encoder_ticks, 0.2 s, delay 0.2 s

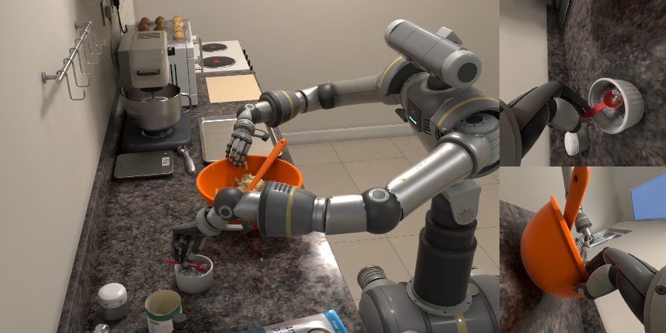R joints 65 55 -56 88 -39 48 79, 634 -161 1018, 44 55 -71, -10 81 57, 0, tips 13 30 104, 18 41 105, 3 43 105, -10 47 102, -24 41 92. L joints 89 35 -76 59 77 -46 -48, 806 235 981, 42 32 -85, -51 86 7, 7, tips 11 -29 104, 20 -48 105, 5 -50 105, -8 -36 47, -18 -35 43. Torso joints 236. Camera 766 1288 1769, -10 -88 -46, -99 13 -3
2787,2673,1412,3052,1604,2594,2942,0,13,30,104,18,41,105,3,43,105,-10,47,102,-24,41,92,3063,2441,1179,2716,2923,1528,1500,7,11,-29,104,20,-48,105,5,-50,105,-8,-36,47,-18,-35,43,236

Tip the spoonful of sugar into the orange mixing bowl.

2786,2672,1412,3051,1604,2593,2943,0,16,40,101,18,37,103,4,39,103,-10,43,101,-23,41,92,3091,2413,1204,2647,2973,1480,1441,0,14,-42,100,18,-42,103,5,-44,103,-8,-36,47,-18,-35,43,236
